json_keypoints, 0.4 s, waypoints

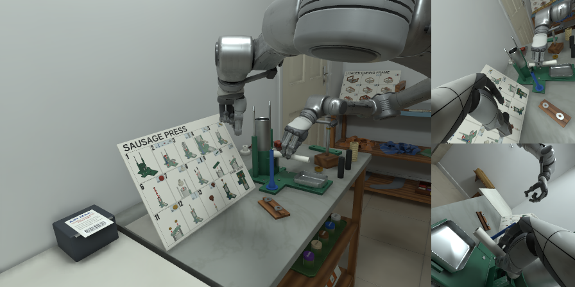R 573 0 844, 29 30 -91, -1 95 31, 13, tips 16 34 134, 26 64 135, 6 63 135, -11 47 60. L 582 303 1002, 0 0 -100, -71 70 0, 11, tips 17 -31 122, 18 -70 123, 7 -47 80, -11 -43 71. Base. Camera 146 897 1202, 63 -72 -30, -77 -64 -7
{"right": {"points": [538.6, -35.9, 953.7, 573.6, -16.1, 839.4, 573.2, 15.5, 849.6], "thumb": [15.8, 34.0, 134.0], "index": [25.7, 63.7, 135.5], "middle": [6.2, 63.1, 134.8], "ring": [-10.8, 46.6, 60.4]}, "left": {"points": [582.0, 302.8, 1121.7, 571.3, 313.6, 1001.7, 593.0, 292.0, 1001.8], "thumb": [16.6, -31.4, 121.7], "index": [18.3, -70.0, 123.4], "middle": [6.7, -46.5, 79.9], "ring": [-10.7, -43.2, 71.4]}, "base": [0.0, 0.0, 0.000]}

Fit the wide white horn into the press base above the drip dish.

{"right": {"points": [538.5, -35.6, 946.9, 573.6, -9.6, 834.7, 573.3, 9.5, 840.8], "thumb": [13.8, 59.0, 125.0], "index": [23.5, 52.0, 131.1], "middle": [5.7, 51.2, 128.9], "ring": [-10.8, 46.0, 60.7]}, "left": {"points": [582.0, 302.6, 1121.8, 571.3, 313.6, 1001.8, 593.0, 292.1, 1001.8], "thumb": [16.4, -31.4, 121.7], "index": [18.2, -69.8, 123.3], "middle": [6.7, -46.6, 80.1], "ring": [-10.6, -43.2, 71.5]}, "base": [0.0, -0.1, 0.000]}
